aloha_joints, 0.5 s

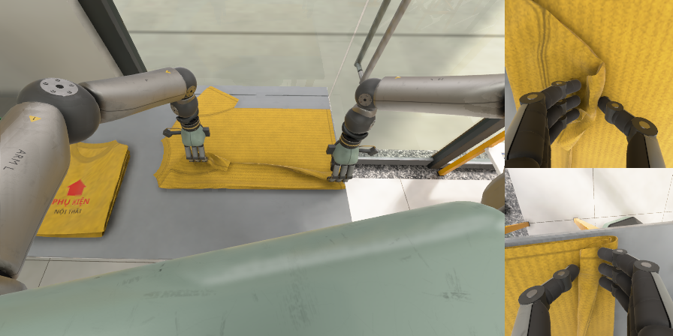R joints 76 57 -112 93 -65 0 -43, 413 -371 37, -20 5 -98, -96 20 21, 26, tips 0 -23 145, 23 21 147, 0 21 146, -23 21 147. L joints 79 4 -120 51 -64 13 -50, 589 90 36, -10 2 -99, 97 -20 -10, 23, tips 0 21 145, 23 -19 147, 0 -19 146, -23 -20 147. Torso joints 846. Base. Head -11 62. Camera 120 -15 753, 46 -9 -89, -20 -98 0
[1.387, 0.065, -2.089, 0.888, -1.114, 0.233, -0.868, 0.18, 0.000, 0.021, 0.145, 0.023, -0.019, 0.147, 0.000, -0.019, 0.146, -0.023, -0.020, 0.147, 1.333, 1.001, -1.951, 1.622, -1.133, -0.001, -0.754, 0.20, 0.000, -0.023, 0.145, 0.023, 0.021, 0.147, 0.000, 0.021, 0.146, -0.023, 0.021, 0.147, 0.846, 0.000, 0.000, 0.000, -0.199, 1.082]

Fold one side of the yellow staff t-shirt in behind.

[1.393, 0.021, -2.103, 0.789, -1.081, 0.245, -0.901, 0.25, 0.000, 0.025, 0.145, 0.023, -0.023, 0.147, 0.000, -0.023, 0.146, -0.023, -0.023, 0.147, 1.349, 1.026, -1.932, 1.646, -1.083, -0.082, -0.762, 0.27, 0.000, -0.027, 0.145, 0.023, 0.025, 0.147, 0.000, 0.025, 0.147, -0.023, 0.025, 0.147, 0.846, 0.000, 0.000, 0.000, -0.196, 1.081]
